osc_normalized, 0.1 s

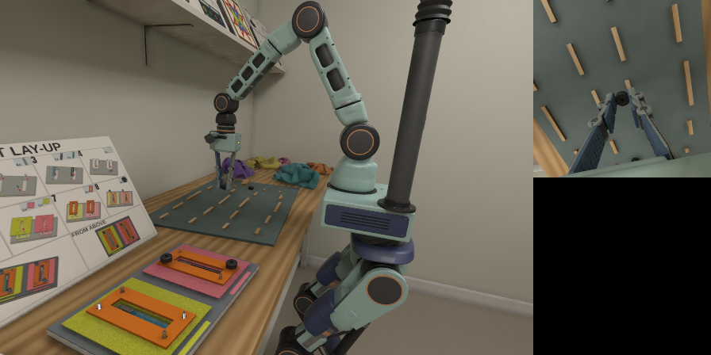R 469 -3 94, 0 0 -100, 100 3 0, 23. Base. Camera 47 845 359, 29 -93 -24, -95 -31 6

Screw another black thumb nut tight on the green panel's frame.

[-0.015, 0.132, 0.001, 0.002, -0.001, 0.109, 0.75, 0.000, 0.000, 0.000]
